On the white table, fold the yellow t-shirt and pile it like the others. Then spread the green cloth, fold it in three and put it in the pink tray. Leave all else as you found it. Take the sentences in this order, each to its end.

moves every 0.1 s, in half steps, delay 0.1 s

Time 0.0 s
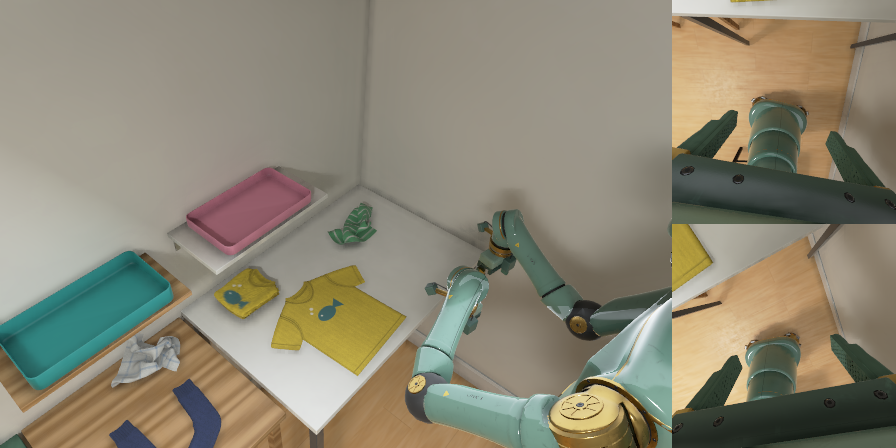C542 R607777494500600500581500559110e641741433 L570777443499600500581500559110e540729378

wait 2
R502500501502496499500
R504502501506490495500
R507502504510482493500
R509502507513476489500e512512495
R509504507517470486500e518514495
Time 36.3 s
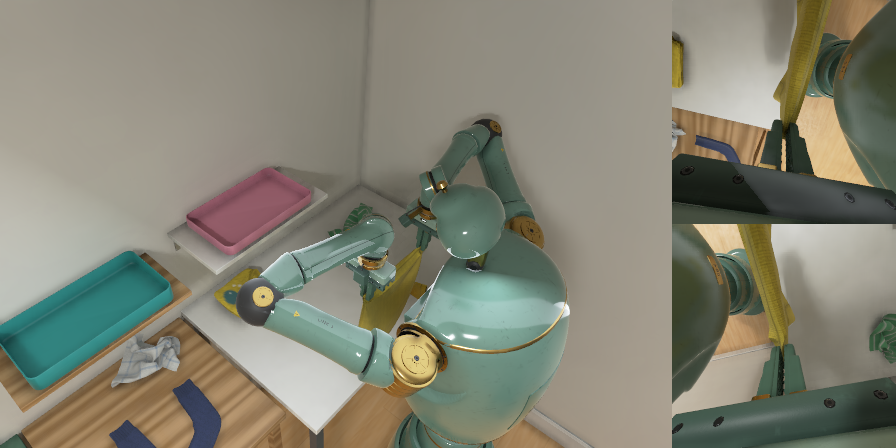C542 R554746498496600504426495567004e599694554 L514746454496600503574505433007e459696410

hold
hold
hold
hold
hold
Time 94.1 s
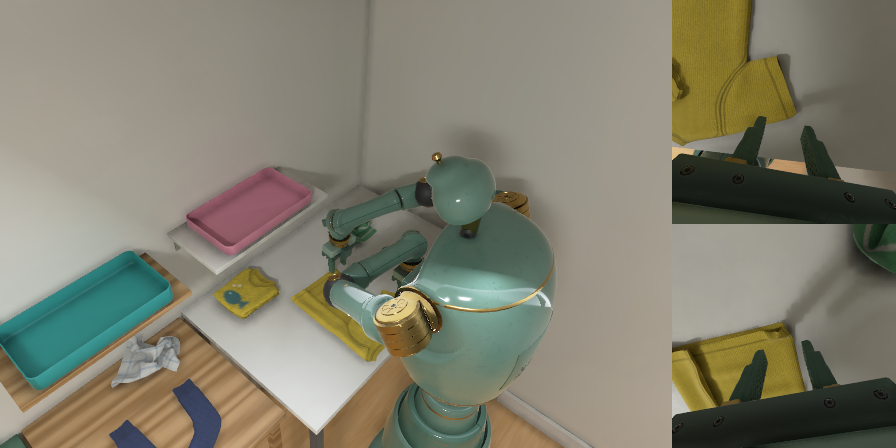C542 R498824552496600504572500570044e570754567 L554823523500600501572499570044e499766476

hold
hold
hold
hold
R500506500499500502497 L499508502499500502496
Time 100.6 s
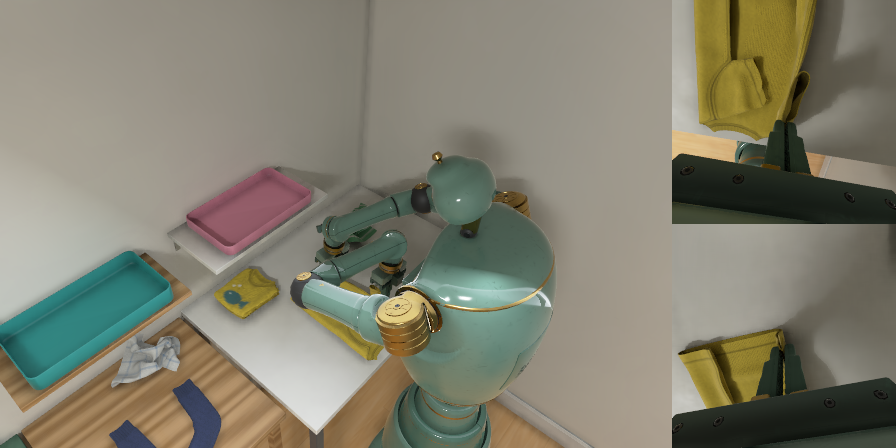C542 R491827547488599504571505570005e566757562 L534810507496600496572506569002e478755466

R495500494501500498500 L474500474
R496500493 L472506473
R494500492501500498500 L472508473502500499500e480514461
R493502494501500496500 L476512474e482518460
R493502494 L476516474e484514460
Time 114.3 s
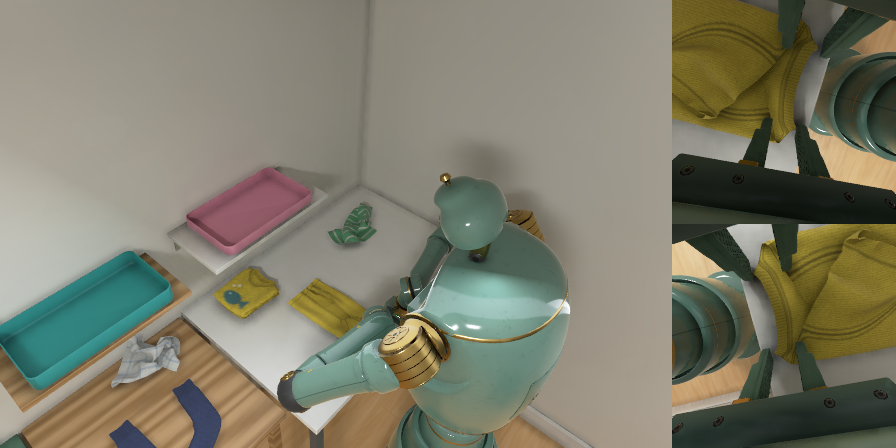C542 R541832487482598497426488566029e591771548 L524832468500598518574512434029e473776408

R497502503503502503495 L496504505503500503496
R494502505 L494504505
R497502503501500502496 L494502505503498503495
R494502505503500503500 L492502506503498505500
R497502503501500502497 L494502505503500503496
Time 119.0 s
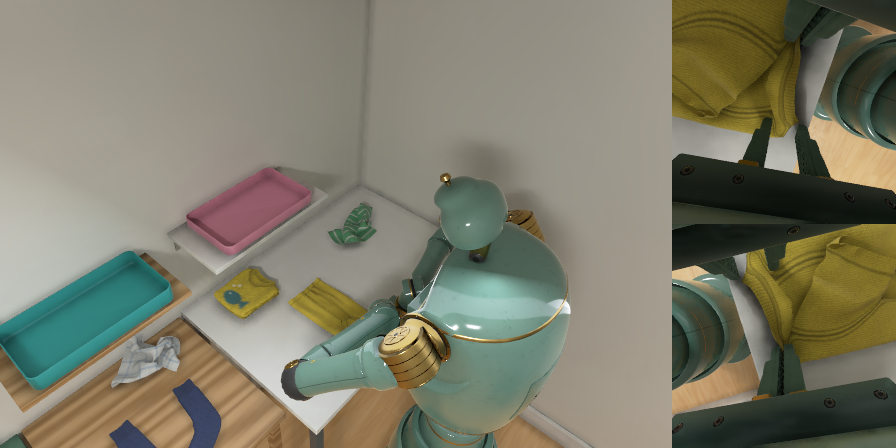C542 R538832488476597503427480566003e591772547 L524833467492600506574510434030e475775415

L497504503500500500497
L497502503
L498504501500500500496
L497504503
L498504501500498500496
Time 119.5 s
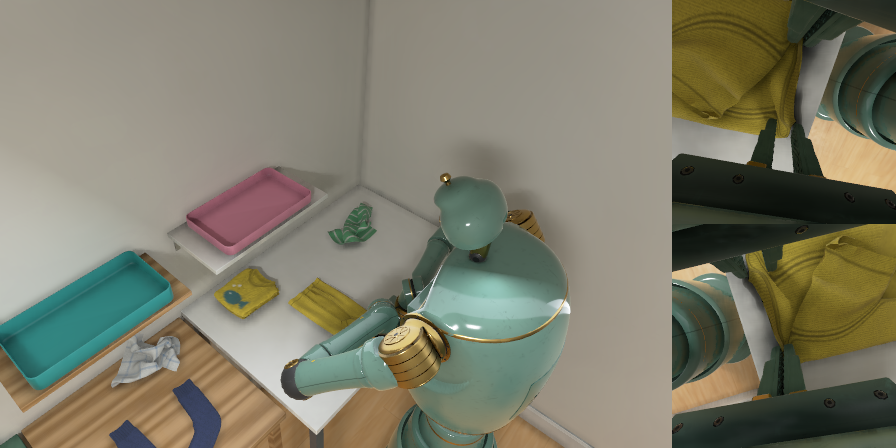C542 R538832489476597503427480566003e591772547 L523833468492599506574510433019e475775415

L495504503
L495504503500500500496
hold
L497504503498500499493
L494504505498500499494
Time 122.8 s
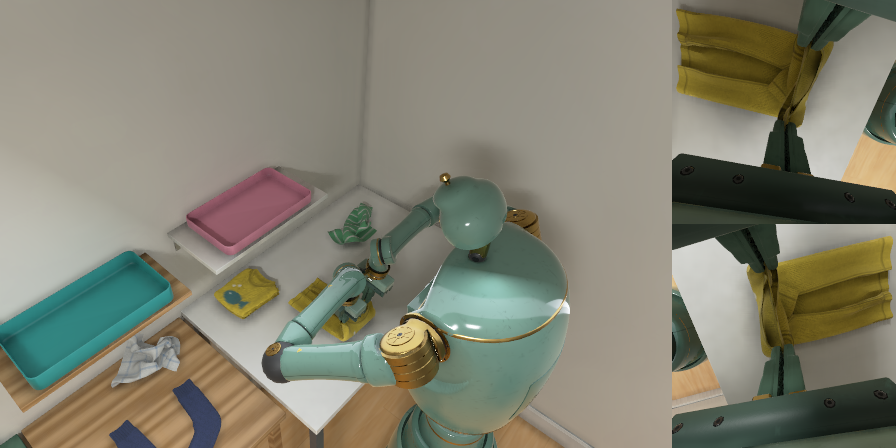C542 R520810505482598502426485566003e581754554 L502810486495599516574514434002e465760417

R500500500
hold
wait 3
R488492511 L489492509
R477486522 L477486521502502501500
R470488525 L471488527
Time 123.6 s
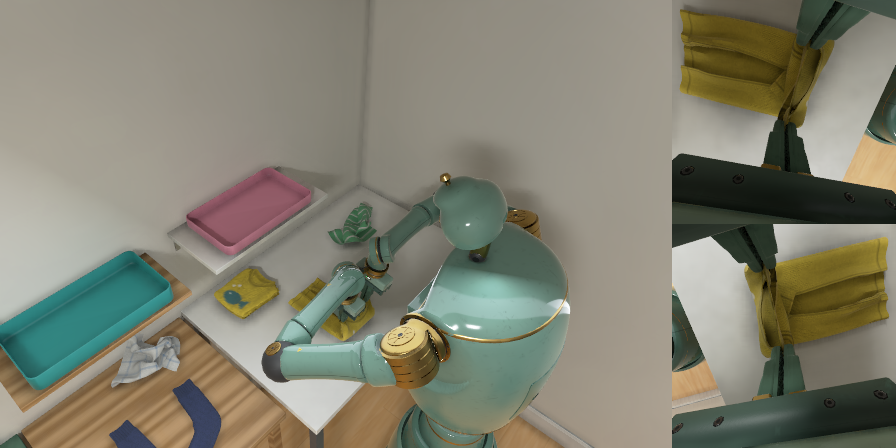C542 R518809507482598502426485566003e581754554 L501809487495599516574514434002e465760417

R470492525502500499500 L471490527
R471492527 L471492527e504500509
R471494527502500501500 L472494525
R469498527501500502500 L472498525501498502500
R469500527 L469498527
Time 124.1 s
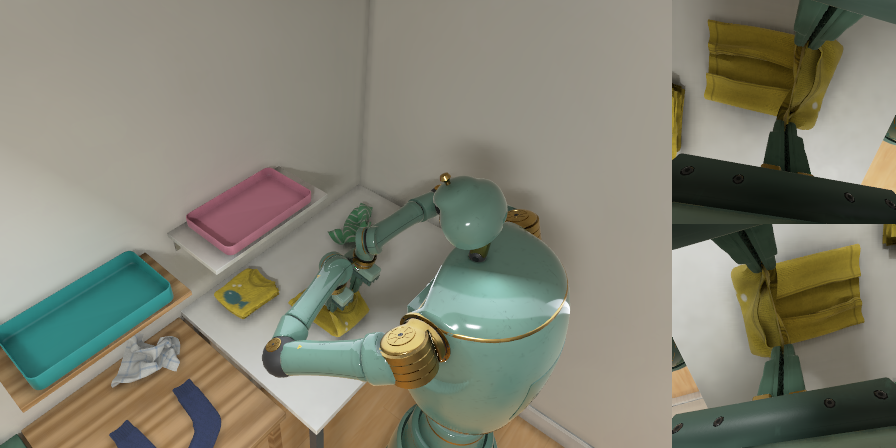C542 R510807514482598503426484566003e579751554 L493808495495598517573515434002e465759420

R470500525 L469500527
R470502525 L470504525
R472504525502500501500 L472506525501500502500
R472508525 L472506525
R472508525501500502500 L472508525
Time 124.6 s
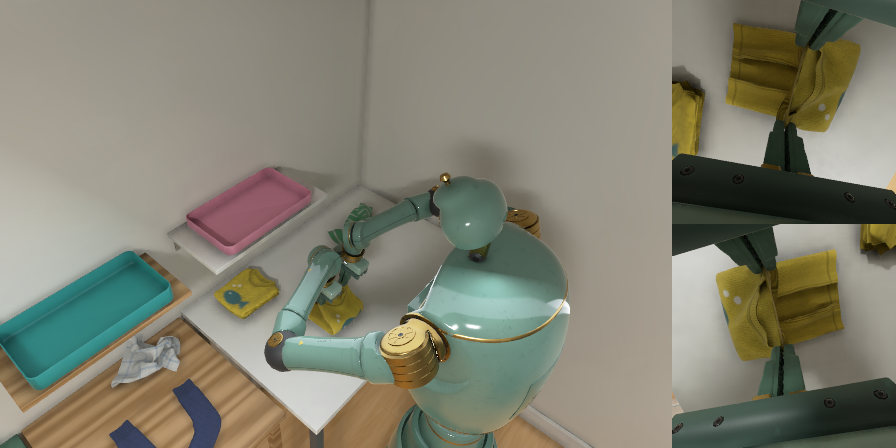C542 R501808521482598504426484565003e576751552 L485809502494598517574516434002e466758423

R472510523 L472510523
R472512523501500502500 L472514523501500502500
R475514522 L473514521
R477516522502500501500 L475516522
R475518522 L477516522
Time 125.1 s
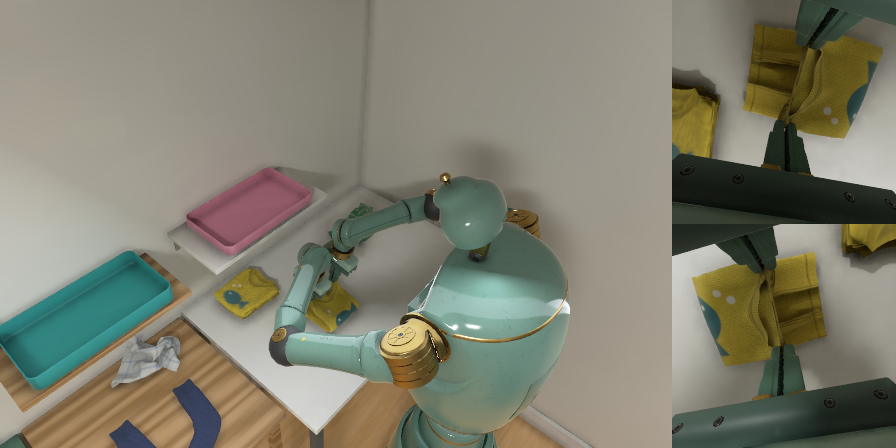C542 R494812528481598505426483565003e573753550 L477812509493598517574517434002e468759427

R476518520501500502500 L477518521501500502500
R478518519 L476520518
R480520519 L478520519
R480522519502502501500 L479520517501500502500
R480524517504502501500 L483522516
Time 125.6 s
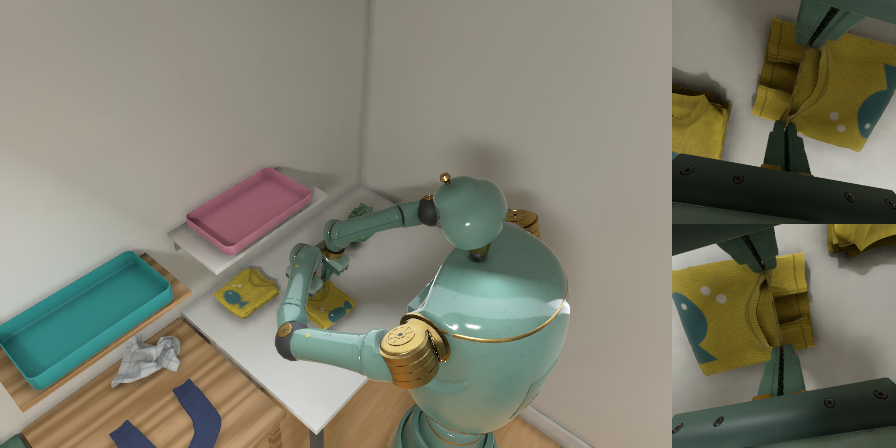C542 R488817533481598505426482565003e569755546 L471817514493598518573517434002e471760432

R481524515 L483524516501500502500
R484524512 L483524514
R485524515 L484526512501500502500
R486524513501500502500 L486526513
R488522511 L487524511
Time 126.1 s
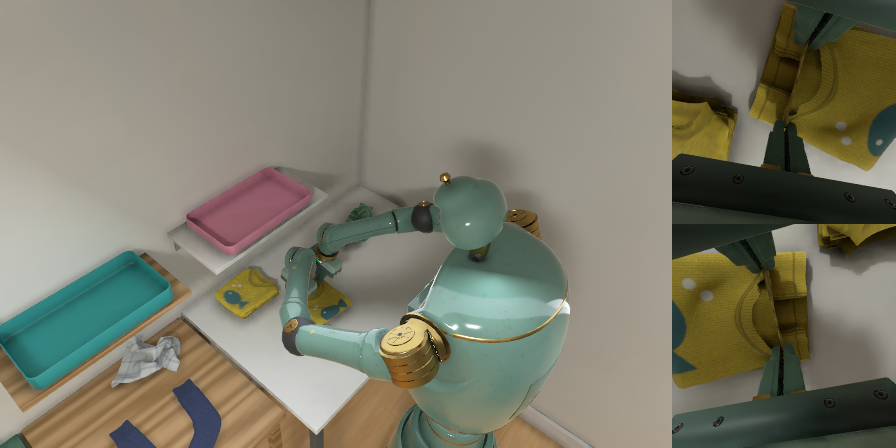C542 R483825538480598507427481566003e565758541 L466825518491598518573519434002e475762436

R494514507 L494512507
R498504501502500501500
L501498498
hold
hold
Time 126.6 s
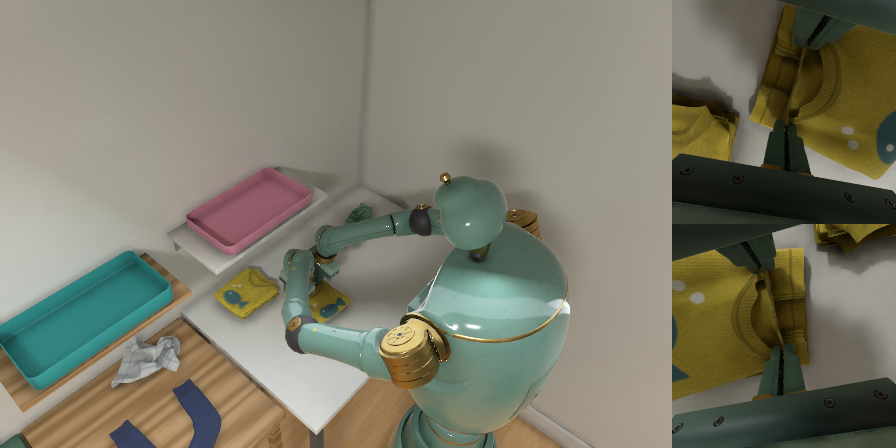C542 R481827539480598508427480565003e563759539 L465827520491598519573519434002e477763438

L500500500
hold
R502490499 L502490499
R505482497 L505480497
R507478498 L505476497
R507478498 L504480499
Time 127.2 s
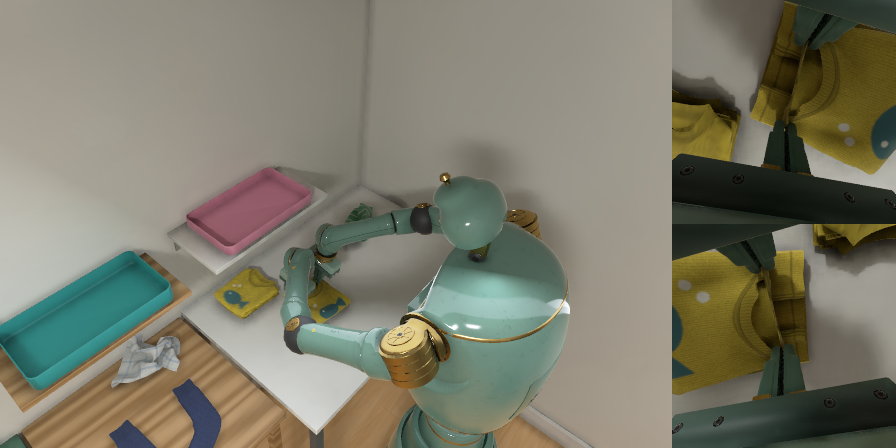C542 R482825539480598508427479565003e564758540 L465825519491598519573519434002e476762438

R502482499 L504482501
R501486502 L504486501
R499488504 L499488502
R499490504 L496490507
R498492506 L492492512
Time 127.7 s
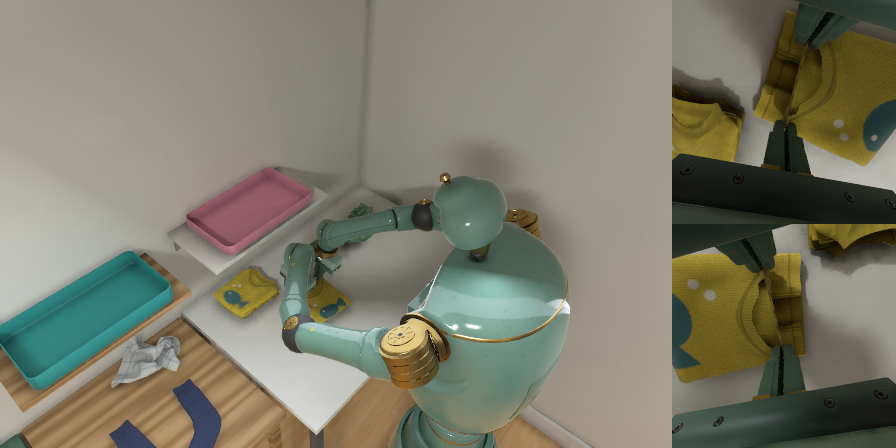C542 R482821539480598508427480565003e565757542 L465821520491598518573519434002e475761438

R495494509 L490494514
R495496509 L490496514
R496496507 L490496512
R497498503 L493498510
R499502504 L494502507
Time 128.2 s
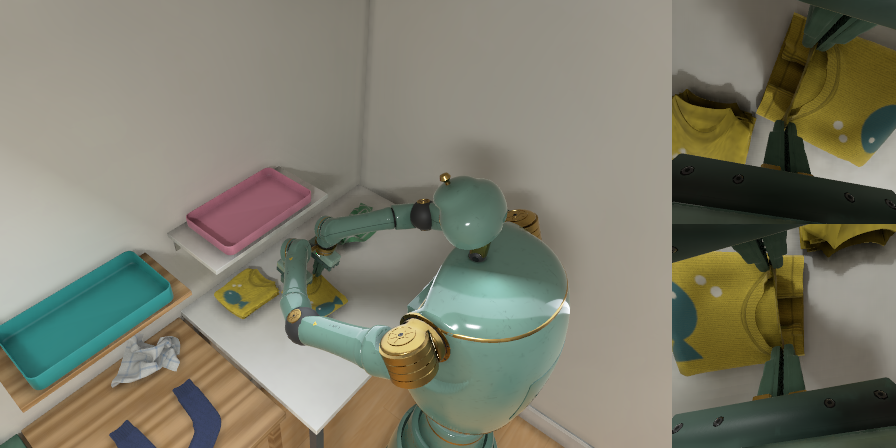C542 R481820541480598508427480565003e564756541 L463820523491598518573519434002e477759442

R499506502 L496506505
R499510502 L499508504
R500514500 L498514501
R502516501 L498516501
R502518501 L499518502
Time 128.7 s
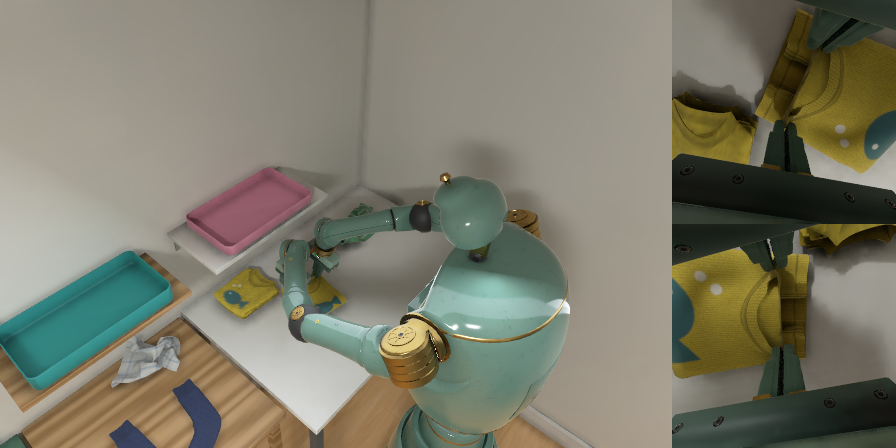C542 R481823542480598508427480565003e563757540 L461823525491598518573519434002e478759444

R500520500 L499520502
R500514500 L500516500
hold
hold
hold
R502508501 L500504500
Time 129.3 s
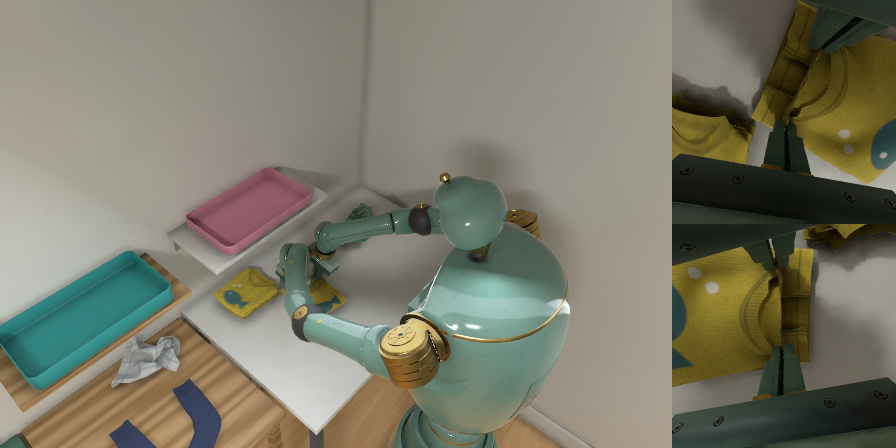C542 R481826542480598508427480565003e563758539 L461827525491598519573519434002e480760445

R500514500500500500509 L500508500501500502515
R498508501506500500500 L499506504502498507510
R496500507510502501508 L496500507501498511503
R493496510 L495496509500500508500
R493496510502500501504 L493496510499500504504
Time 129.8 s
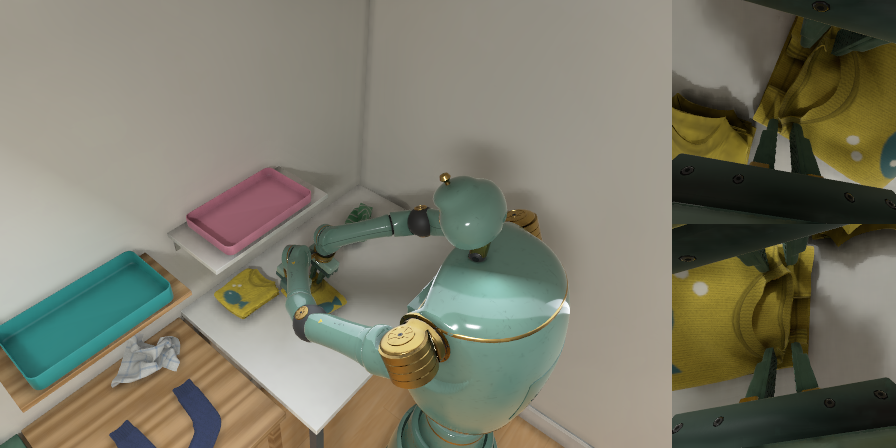C542 R480828543480597511427477565020e562759538 L461828526486597519573523435020e481761446

R493496510 L491496510
R493498509 L493496509
R493498509 L493498509
R493498509 L493500509
R493498510 L495498509
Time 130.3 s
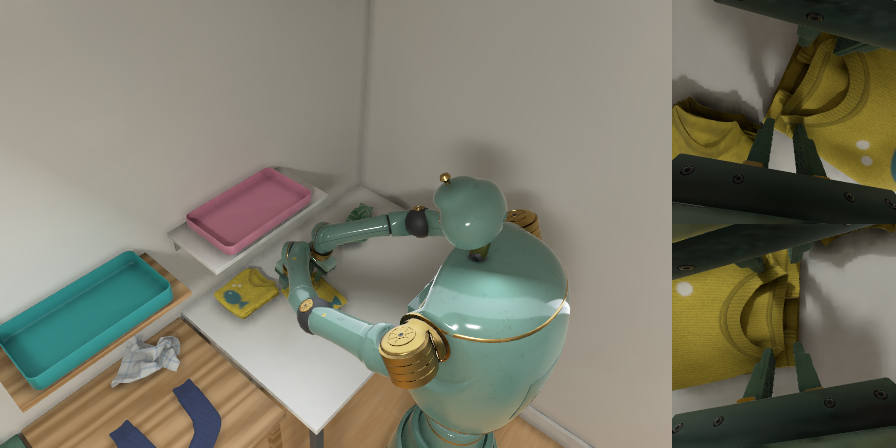C542 R478828546480597512427477565024e560758536 L458827529485597518572523435024e484758450

R493498510 L493498509
R493498509 L493498510
R493496509502500501500 L493496510501500502500
R494486507505500506500 L496486507505500506500
R500476500509500511500 L500476500509500511500
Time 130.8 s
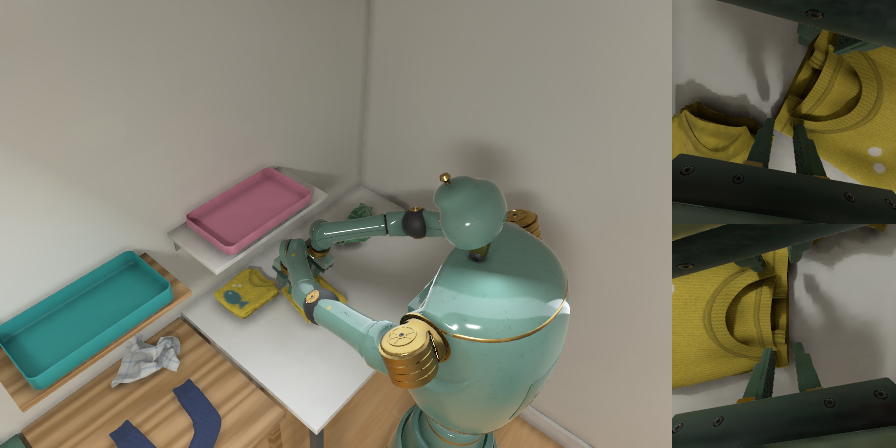C542 R476827548480597512427477565024e557757534 L457827532485597519572524435024e488756454

R511470491511500512500 L509470490511500512500
R522468481509500511500 L520468481509500511500
R534470470507500506500 L534470470507500506500
R544478463 L544476463
R531488473 L531486471
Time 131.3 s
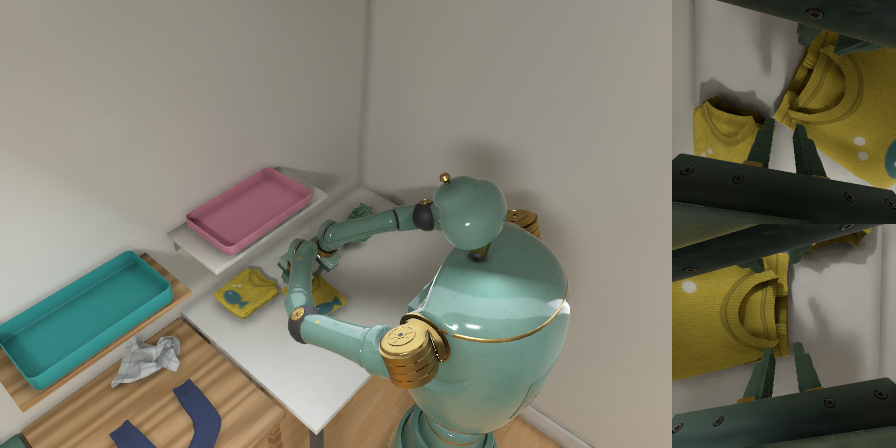C542 R480820545471593520430465562024e567757543 L460820528476593527569536438024e477760442

R511496491498500499500
R502500499
hold
R501498498
hold
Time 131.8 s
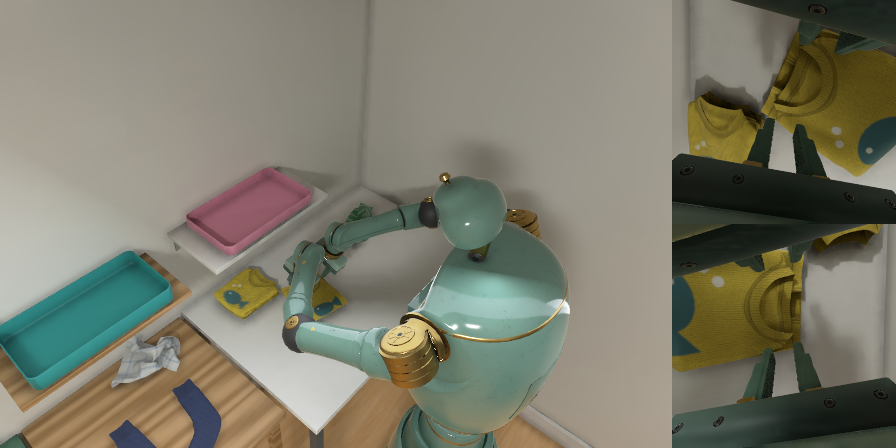C542 R484818542471594520430465562024e570757546 L464818525476593527570536438024e475761438

hold
R501498498 L502498501
hold
hold
hold
R502498480497504495516 L499494481500500500504
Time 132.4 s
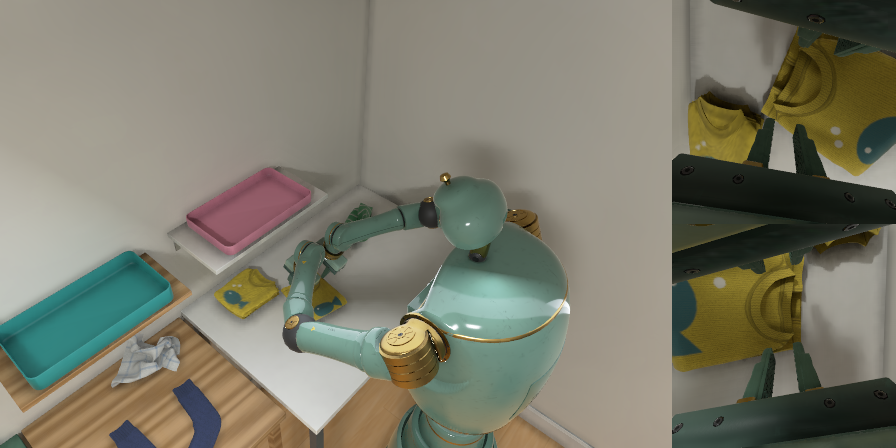C542 R484818541471594520430465562024e570757546 L464818525476593527570536438024e475761438

R505496462495508490531e476490489 L497490460500500500508
R504496456493510488500 L496490449e470498454
R505498460493510488517 L498492449500500500504
R504500470494512486500 L498490449
R502500478493510488504 L500492448500500500503
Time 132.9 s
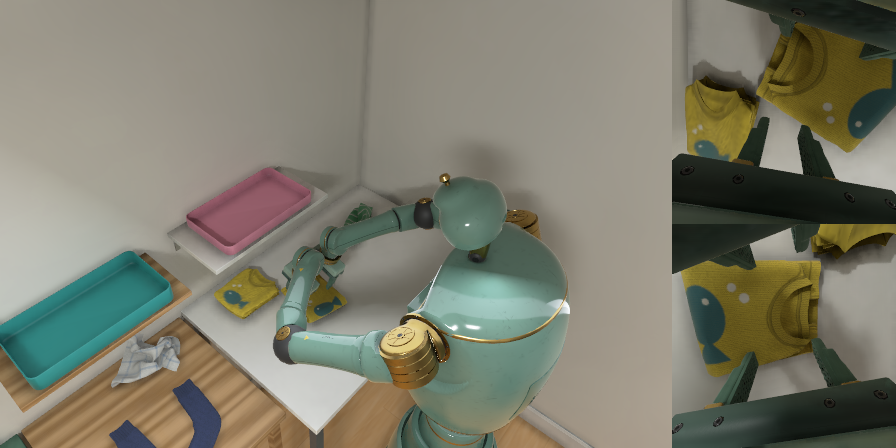C542 R485818533480596517432474568070e565756543 L464816515476593527569536438036e469761429

R499500483492508491500 L501492446501500498500
R498500491493506494504 L501494446503500497504
R500502494493504494500 L503492447505502497500
R499504496495502494504 L504492443505502497503
R500506494495502496500 L504492443503502497500
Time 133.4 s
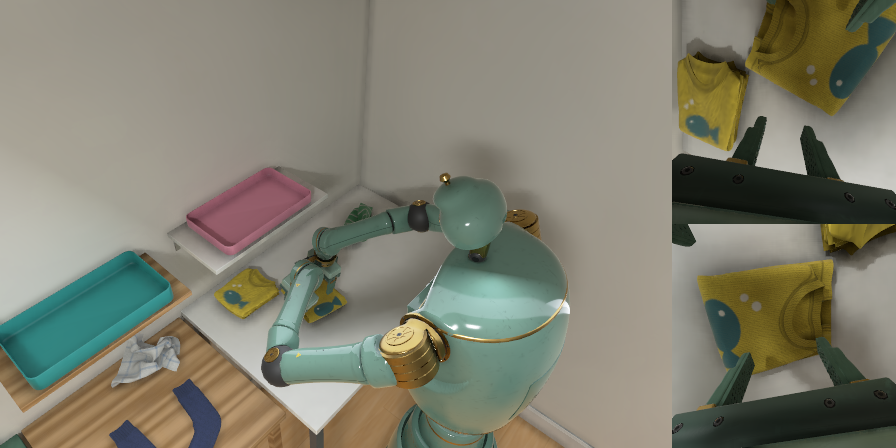C542 R484818529489599512435484575078e560755539 L464814501477593530569537438043e464761413

R499508496493504496503 L504494443503502497503
R499510496493504494500 L506494441506502495500
R497510495495504494504 L505494439506502495504
R497512495495504496500 L508494438505502497500
R499514498495504496504 L508494438505502497503
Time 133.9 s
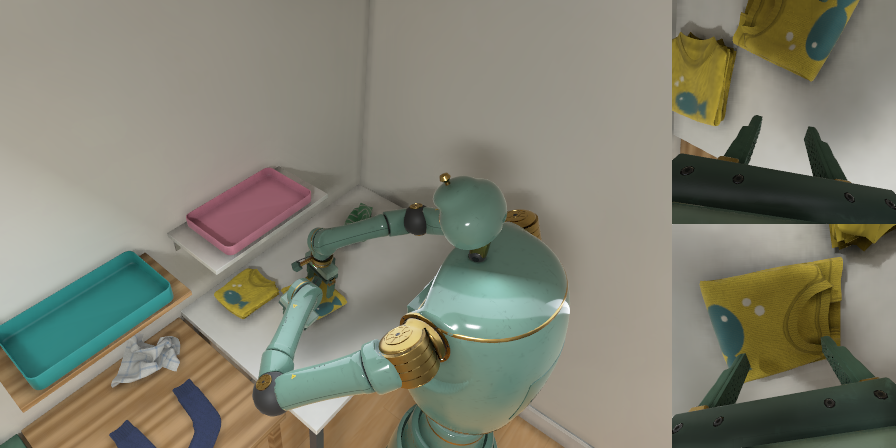C542 R484821528494600507437491577089e557755535 L465812487480592534570538439053e462759395

R500514500495504496500 L510494436505504497500
R498516499495504496504 L511494434503504497504
R498518501495504496500 L511496432503502497500
R498518499495504496500 L509496438505502497500
R500510500497502497500 L507496462
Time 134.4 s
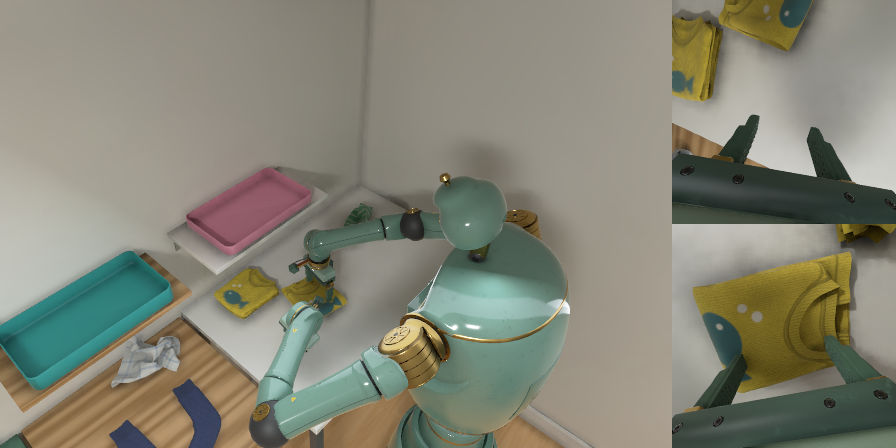C542 R483825528498600502440497580097e555757531 L468811469483591538569539439060e463754375

L504498487
hold
hold
hold
hold
L500500500
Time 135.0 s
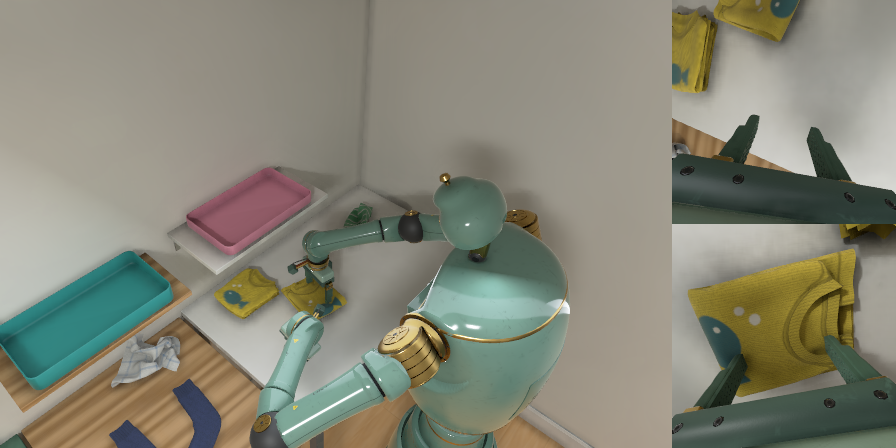C542 R483827528500600500441500581097e554757530 L469810462485590540569539439060e464752370

R501500502 L498500499
hold
L500500500
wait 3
R501502498
R501504498
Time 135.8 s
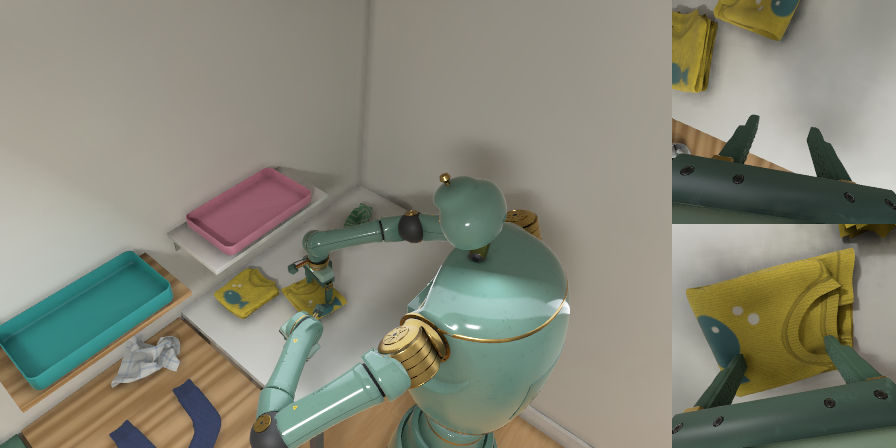C542 R483827528500600500441500581097e554757530 L468810462485590540569539439060e464752370

R502504501
R502504501
hold
R501502498
R500502500
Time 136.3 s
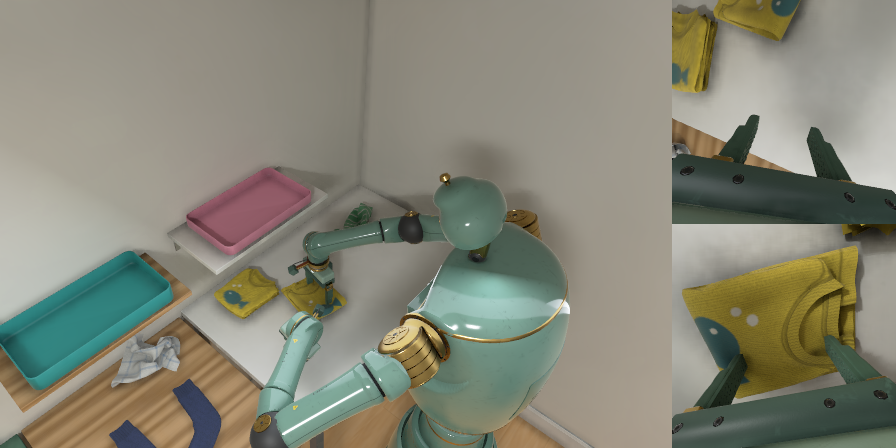C542 R483828528500600500441500581097e554758529 L468810462485590540569539439060e464752370

R500502500
R500502500
hold
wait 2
R501500498
R501502498
